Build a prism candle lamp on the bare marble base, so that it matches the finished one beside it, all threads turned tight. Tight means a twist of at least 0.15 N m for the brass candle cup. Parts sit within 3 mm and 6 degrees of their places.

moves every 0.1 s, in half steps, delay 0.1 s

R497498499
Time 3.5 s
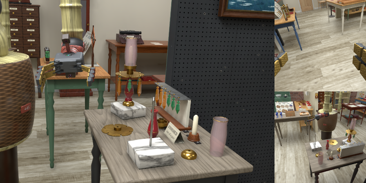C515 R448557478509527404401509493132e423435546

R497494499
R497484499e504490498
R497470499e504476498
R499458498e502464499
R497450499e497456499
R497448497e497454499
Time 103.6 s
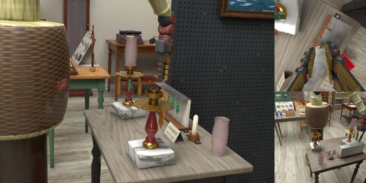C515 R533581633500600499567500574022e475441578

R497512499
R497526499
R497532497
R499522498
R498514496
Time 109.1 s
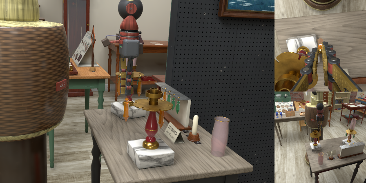C515 R492570519500600501471499596008e466400515

R500508458498490501500
R511504471497492499500
R518500481
R513498490
hold
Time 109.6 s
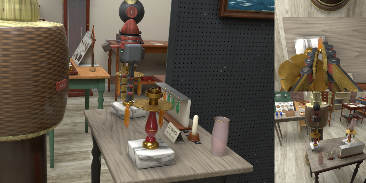C515 R495572512500600500466500594008e468401511

hold
hold
R509494496
R522494494
R526496495
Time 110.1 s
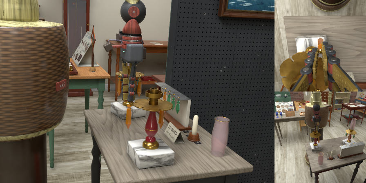C515 R497572512501600500466500594008e469401510

R519498493
R515498495
R514498496
R507498497
hold
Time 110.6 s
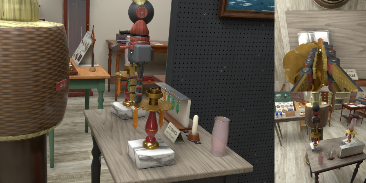C515 R502572511500600500466500594008e470403510

hold
R497498499
R499502498500500500510
hold
R497498499
hold
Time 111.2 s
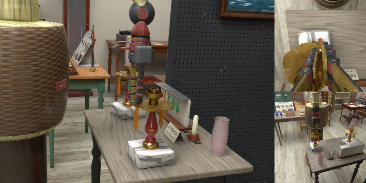C515 R502573511500600500466500594008e471403510

hold
hold
hold
hold
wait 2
R495480498
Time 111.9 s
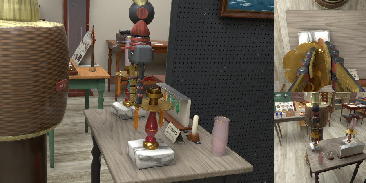C515 R502573511500600500466500594018e471403510

R492464502501500497512
R487458519502500490500
R482464541502498486500
R485476562503498479500
R490488573506496475500
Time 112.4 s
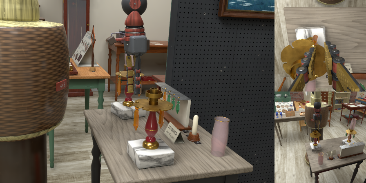C515 R500565519511599501465503594026e462395514

R499502569508494474514
R519512560507494477500
R528520555508492479500
R531522547506492480500
R530520537505494482500
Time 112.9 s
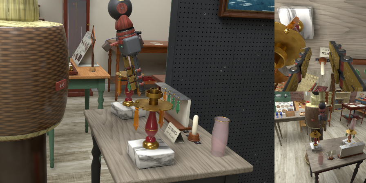C515 R504569534530595507460506592040e460401523

R526518528505494487500
R525516526505494487500
R525516526505494487500
R533524529507494486500
R549534535508496483500
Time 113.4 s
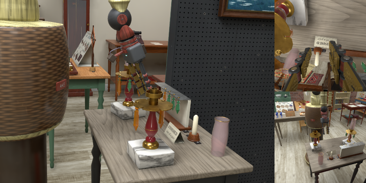C515 R513574542541590513456507590040e464409527

R561542536508498483500
R568544528509504485500
R571546520508508488500
R576550516509510491500
R579552514510512493500
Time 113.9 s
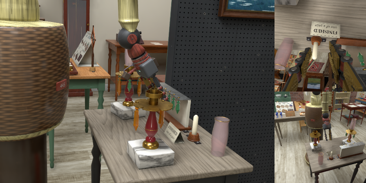C515 R529586549551584516460506591040e472423531

R580552511510512493500
R577548509510512493500
R560538505508510494500
R540524501505508497500
R519510498
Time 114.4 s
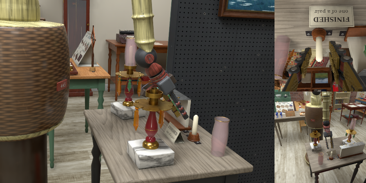C515 R548599553557580518469501595040e482441532

R505500497
hold
hold
hold
hold
hold
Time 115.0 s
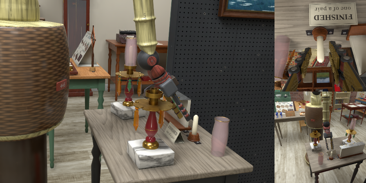C515 R550600552557580518470500596040e483443532

R513504505
R528514509
R539522513
R542522514499502498481
R536518512
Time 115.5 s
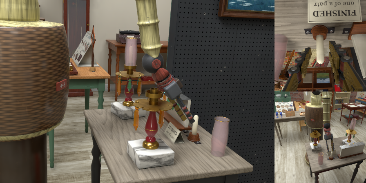C515 R557605555557580517470500596040e486450533

R528512509502500499500
R512504503
hold
hold
R497496499500500500484
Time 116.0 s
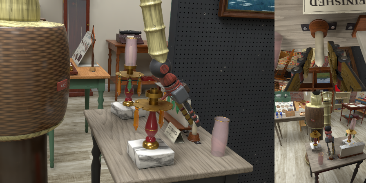C515 R562608556557580518471500596025e488453534

hold
hold
hold
R497496499500500500491
hold
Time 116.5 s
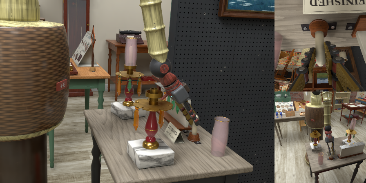C515 R562608556557580518471500596019e488453534

hold
hold
R497476499
R497456497
R494448492
